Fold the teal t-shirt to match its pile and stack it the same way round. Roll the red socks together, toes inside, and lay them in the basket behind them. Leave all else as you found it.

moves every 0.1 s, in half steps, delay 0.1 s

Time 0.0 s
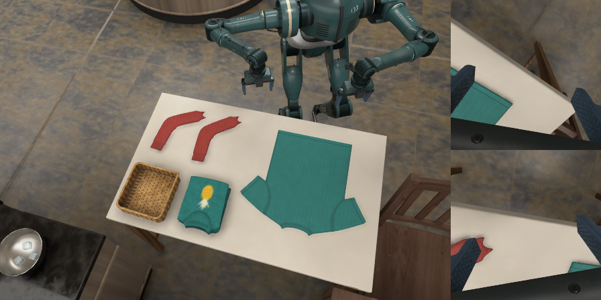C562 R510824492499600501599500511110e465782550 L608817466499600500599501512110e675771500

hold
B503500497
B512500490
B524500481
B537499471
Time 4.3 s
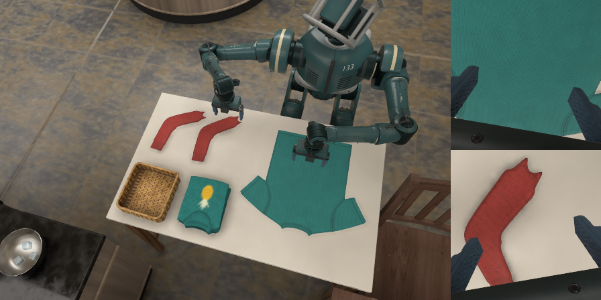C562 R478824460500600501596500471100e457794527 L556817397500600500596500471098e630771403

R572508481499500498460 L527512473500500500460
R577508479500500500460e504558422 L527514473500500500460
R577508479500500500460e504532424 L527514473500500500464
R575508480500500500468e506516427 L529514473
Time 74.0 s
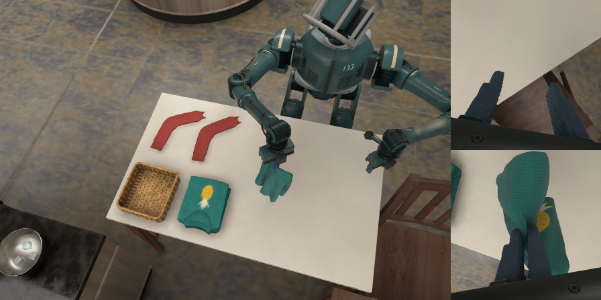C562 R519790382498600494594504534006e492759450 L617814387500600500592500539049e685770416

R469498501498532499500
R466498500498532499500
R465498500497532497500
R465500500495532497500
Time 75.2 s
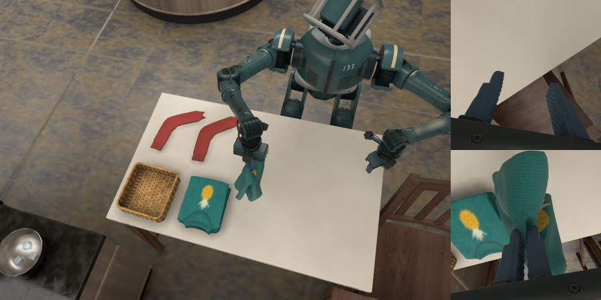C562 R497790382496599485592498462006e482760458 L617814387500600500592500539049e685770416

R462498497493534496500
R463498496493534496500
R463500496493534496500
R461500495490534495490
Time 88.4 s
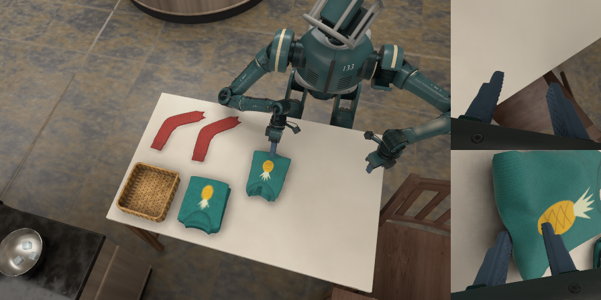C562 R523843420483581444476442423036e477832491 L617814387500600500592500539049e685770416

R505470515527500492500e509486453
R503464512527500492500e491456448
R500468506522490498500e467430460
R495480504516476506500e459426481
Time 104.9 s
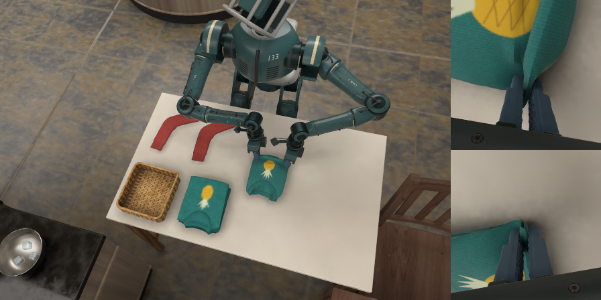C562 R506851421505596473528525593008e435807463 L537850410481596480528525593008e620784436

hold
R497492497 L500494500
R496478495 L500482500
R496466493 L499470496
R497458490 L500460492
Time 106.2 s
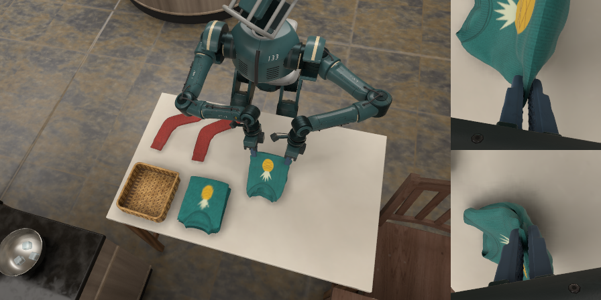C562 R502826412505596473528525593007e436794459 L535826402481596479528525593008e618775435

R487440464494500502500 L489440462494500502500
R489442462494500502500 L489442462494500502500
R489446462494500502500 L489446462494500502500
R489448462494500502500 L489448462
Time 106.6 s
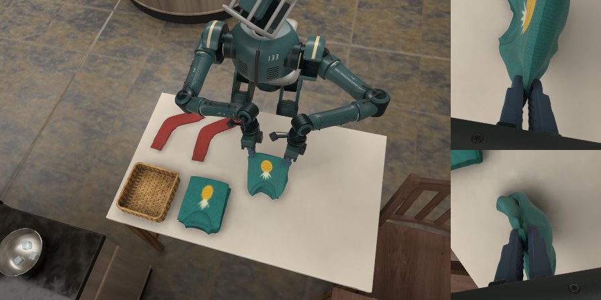C562 R500813404504595469528529592007e438786457 L533813394480595476528529592008e614771433

R489450462494500502500 L489450464496500501500
R489452464494500502500e513458496 L489454464494500502500
R490456465494500502500 L490454465494500502500
R491458469494500502500 L491456469494500502500
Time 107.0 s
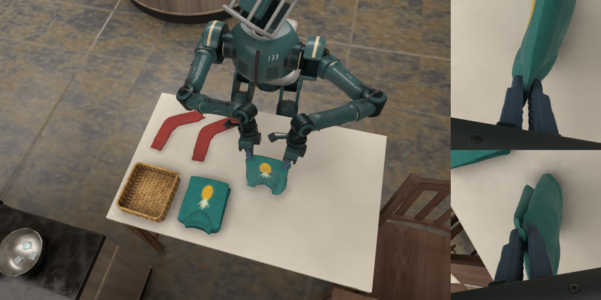C562 R498803396502594466528532591007e441778457 L530803386479594473528532591008e609768431

R491462471494500502500 L491462471494500502500
R492464473494500502500 L494466473494500502500
R493470477494500502500 L493472477494498502500e487482498
R494476481 L494476481494498502500
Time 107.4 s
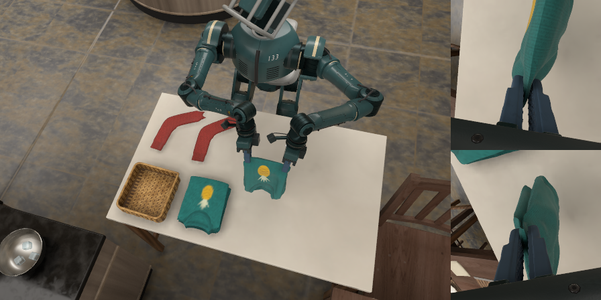C562 R496793389501593462527536589007e444771456 L528793379478593470527536589008e604763429

R495486489 L497486488496500501500
R497494497498500501500
hold
hold
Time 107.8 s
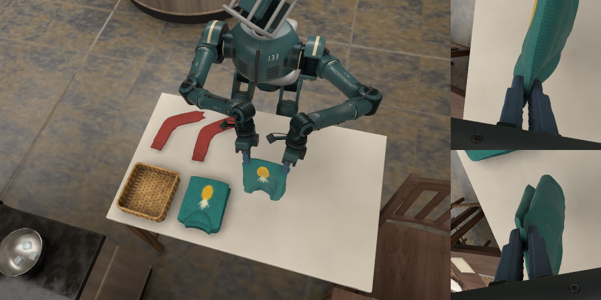C562 R495791387501592461527537589007e445770456 L528791377477592468527538589008e604762429

hold
hold
hold
hold
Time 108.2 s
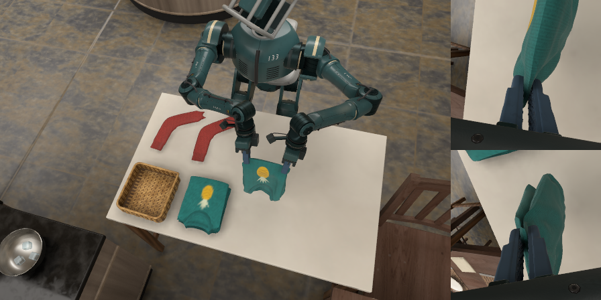C562 R495791387501592461527538589007e445770456 L528791377477592468527538589008e604762429

hold
R500500500
hold
hold
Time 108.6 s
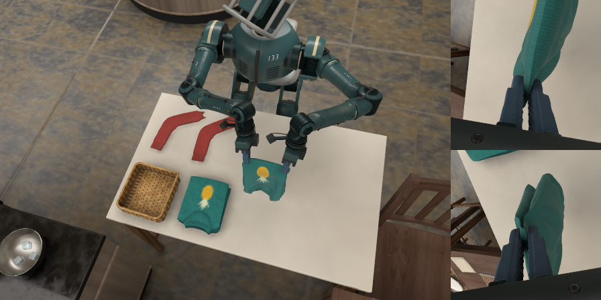C562 R495791387501592461527538589007e445770456 L528791377478592468527538589008e604762429

hold
hold
hold
R500500500
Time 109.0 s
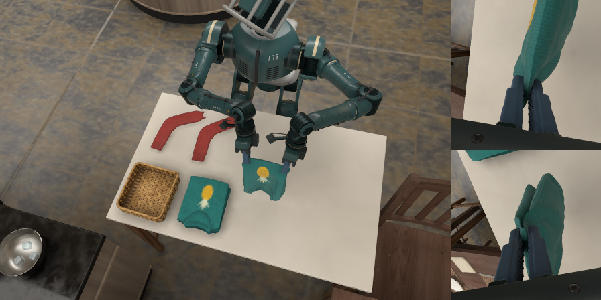C562 R495791387501592461527538589007e445770456 L528791377478592468527537589008e604762429

hold
R498498499 L498498499
R489496497498500501500 L491494497498500501500
R481492493496500501500 L483490492496500501500
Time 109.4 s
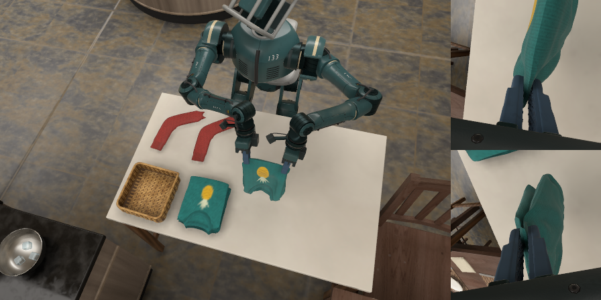C562 R495791387501592461527538589007e445770456 L527791377477592468527538589008e604762429

R474490489496500501500 L478490490494500502500
R471490488494500502500 L473490487494500502500
R467490487494500502500 L471490486494500502500
R465490487494500502500 L466490485492498502500
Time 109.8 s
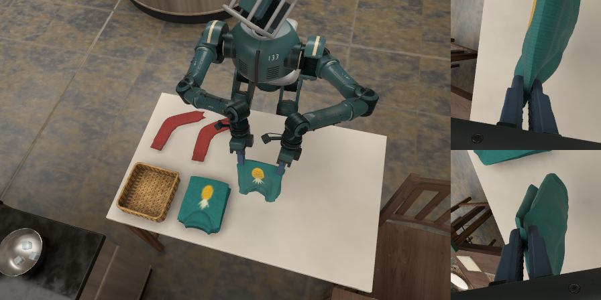C562 R489789385500591458527541587007e442770457 L522789375477591465527541587007e600761427

R462490484492498502500 L464490484492498502500
R458492483490498503500 L462492484492500502500
R453496483492500502500 L457496481490500503500
R453498481492500502500 L454500480491500505500
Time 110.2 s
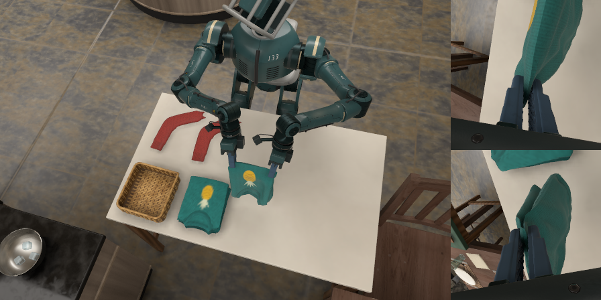C562 R479787381499588452525546585007e436770459 L513787371475588459525546585007e592760425

R450500479490500503500 L454500480490500503500
R448500480490500503500 L452500479490500503500
R448500480490500503500 L450500479490500503500
R448500478490500503500 L448500478490500503500
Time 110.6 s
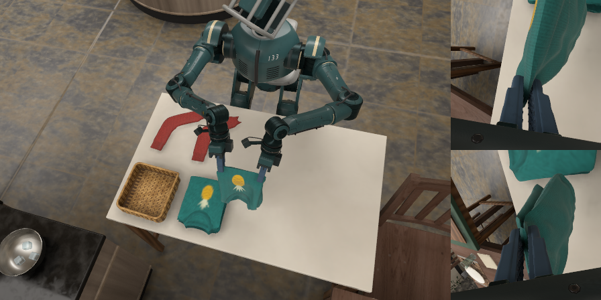C562 R470787377498585448524551582007e432771460 L504787367473585455524551582007e586760424

R445502477488500503500 L448500478488498503500
R443500477488498503500 L445500477488498503500
R443500477488498503500 L447500476488500503500
R445500477490500503500 L448502478488500503500
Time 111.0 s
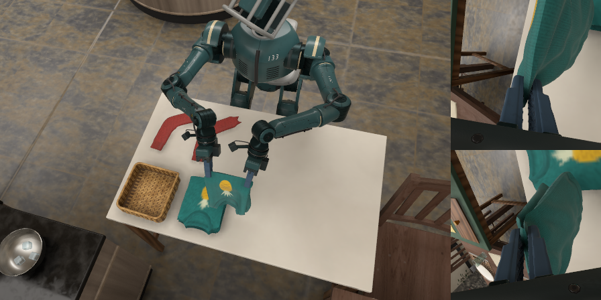C562 R459787373497581441522558578007e426774463 L492787363472581449523557579007e575760422

R445502477490500501500 L448502478488500503500
R446502479490500501500 L450502477488498503500
R448502480490500503500 L450502477490500503500
R450500479490500503500e483502511 L450502479490500503500
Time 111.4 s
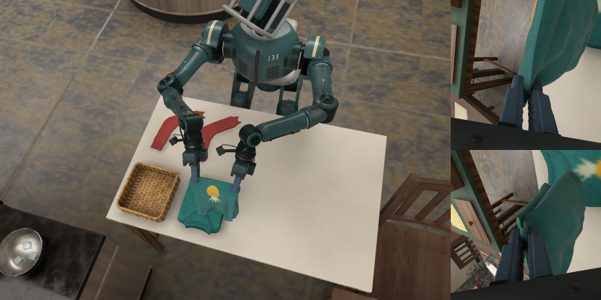C562 R447788368496577436521563574007e421776465 L481788358470577443521563574007e565761422

R452500479490500503500e484504511 L453500481490500503500
R453500481490500503500e484504511 L454502480490500503500
R455502482490500503500 L459502481490498503500
R459504483492498502500 L461504482490498503500
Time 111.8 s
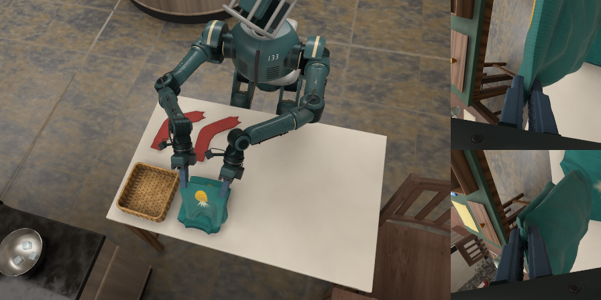C562 R437788364494572431520568570007e418776467 L471788354469573439520568570007e554762424

R460504485492500502500 L464502484492500502500
R464502486492500502500 L466502485492500502500
R469502486492500502500 L471502486492500502500
R472502490 L475504487494500502500
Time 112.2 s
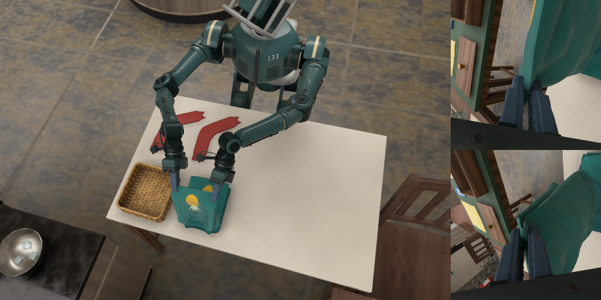C562 R429789360494569428518572567007e417778468 L463789351468569435519572567007e545763426

R476504490496500501500 L478506490496500501500
R481504493496500501500 L481504493496500501500
R489502497496500501500 L490502495496500501500
R496500499 L499500498
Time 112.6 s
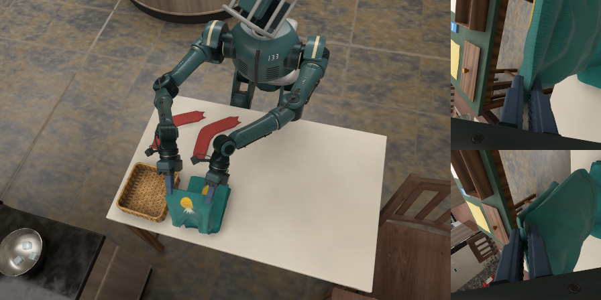C562 R424790359494566426518574565007e416779469 L459790349467566433518574565007e537765429

hold
L502498499
hold
hold
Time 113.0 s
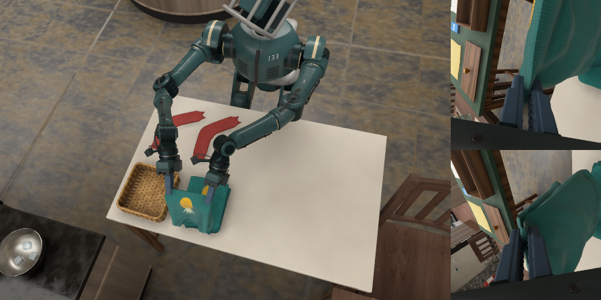C562 R424790358494566425518574564007e416779469 L459790349467566433518574564007e538765429

hold
hold
hold
hold
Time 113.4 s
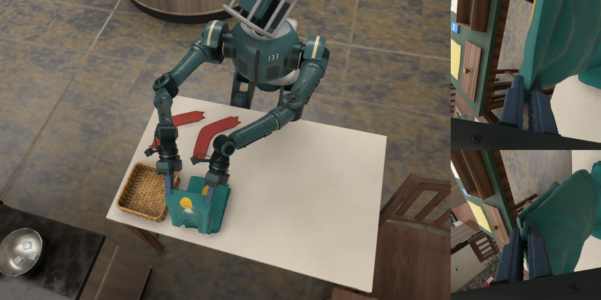C562 R425790358494566425518574564007e416779469 L459790349467566433518574564007e538765429

hold
hold
hold
hold
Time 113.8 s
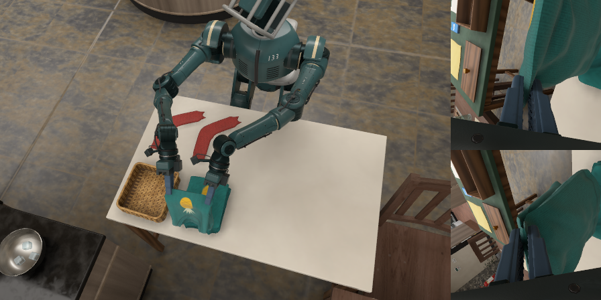C562 R425790358494566425518574564007e416779469 L459790349467566433518574564007e538765429

hold
hold
hold
hold
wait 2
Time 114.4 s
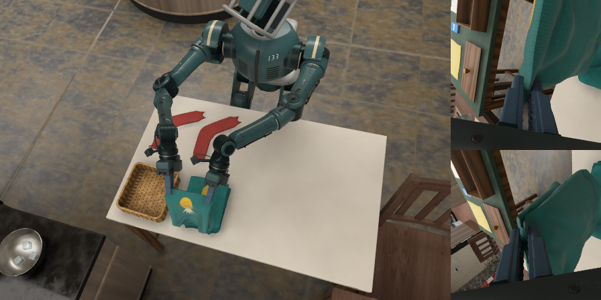C562 R425790358494566425518574564007e416779469 L459790349467566433518574564007e538765429

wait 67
R499500482492500502500 L501500481492498502500
R499500463485498505500 L499500463485498505500
R495504456483498505500 L497504455481500506500
R492502459481500506500 L494504458481500506500
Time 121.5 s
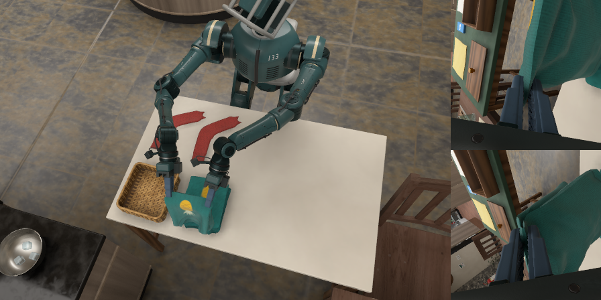C562 R424790355493562422516578561007e417780468 L459790345467562429516578561007e536766429

R490504465484502503500 L492506465484500503500
R492508473488500503500 L492508473488500501500
R494512485492500502500 L495512483
R498514494 L500512492
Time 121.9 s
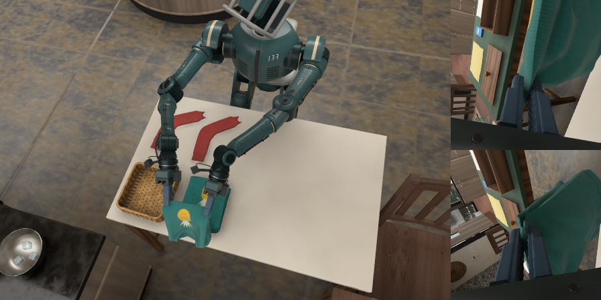C562 R423792347492553416514584552007e421782465 L457792338465553423514584552007e530771432

R501516510 L503516510
R505518525500500500500 L509520522
R509522539502500499500 L511524538
R512524549504500499500 L514524548502500499500
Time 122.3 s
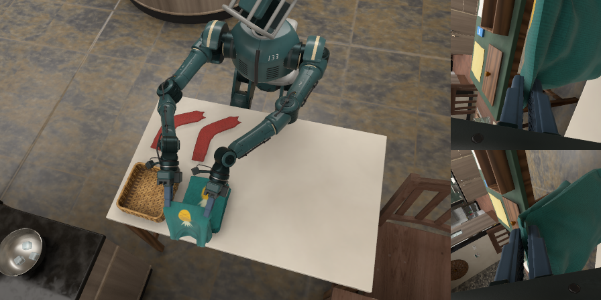C562 R423795349491552415514585551007e418785467 L457795339465553423514585551007e536771429

R515528556506500498500 L516526556504498499500
R515530558e457514538 L517528558506498498500
R513534559502500499500e458518542 L516532560
R514538561 L518536559502500499500
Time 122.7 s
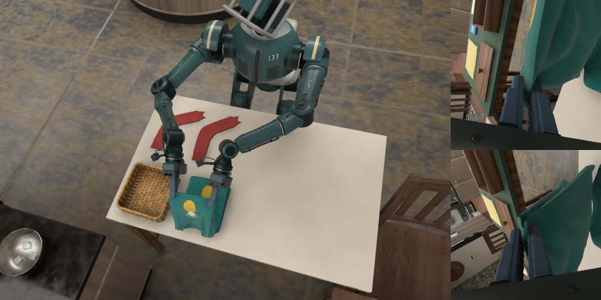C562 R426800360492555417515583553007e409789475 L460800351465555424514583553007e548769424

R515542558504500499500 L517540558502500499500
R515544556 L516544554504500499500
R513548552504500499500 L513550552e519506494
R513552550 L512552549
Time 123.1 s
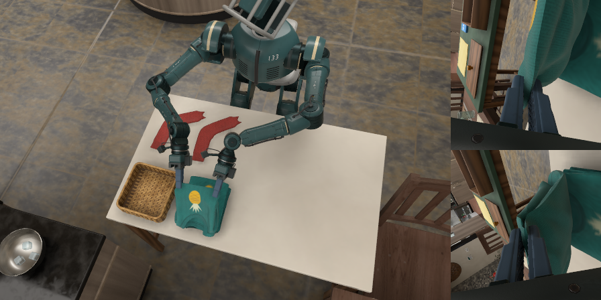C562 R429808372492556417515583554007e402794483 L464808363465556425515582555007e556770422

R512556549 L514554546
R511558545 L513556544
R509558539 L510558541
R509558537 L511558536
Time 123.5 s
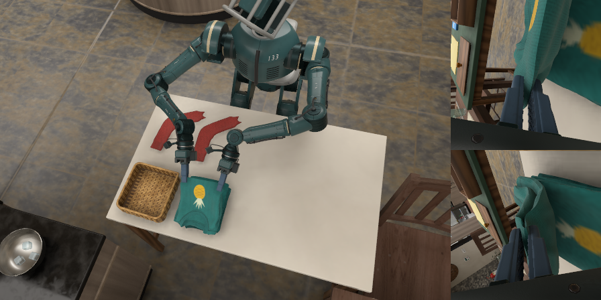C562 R433821383492557418515582555007e398802492 L467821374465557425515582555007e559775421

R507556531 L509556531
R506552527 L507552525
R504548522 L506546521
R505540515 L505538517
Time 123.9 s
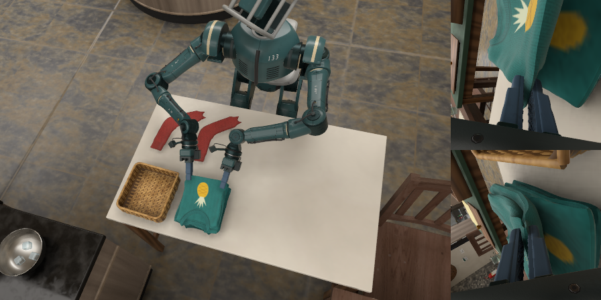C562 R434832389492557418515582555007e397806496 L468832380466557425515582555007e560779420

R503530512 L504532513
R500522508 L502524508
R499512504 L501512504
R501506502 L501504502
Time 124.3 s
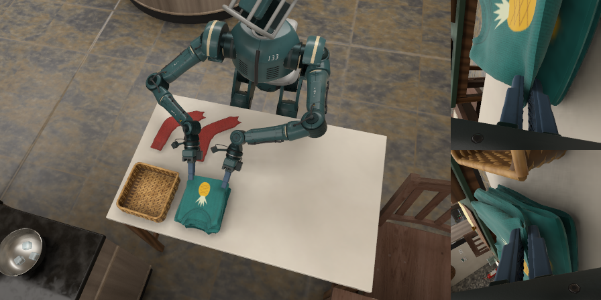C562 R435838392493557418515582555007e397809499 L469839382466557425515582555007e559783420

hold
hold
R497494497500500500527 L499496496500500500527
R496488493 L498490494
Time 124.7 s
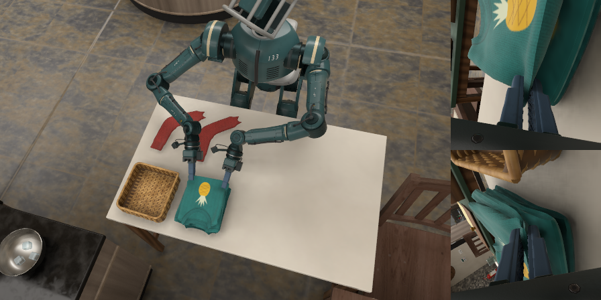C562 R435839392493557418515582555007e397809499 L469839383466557425515582555007e559783420

R498486492 L498486492
R501490496 L499490496
R504494507 L502496508
R506498519 L506500521502500499500
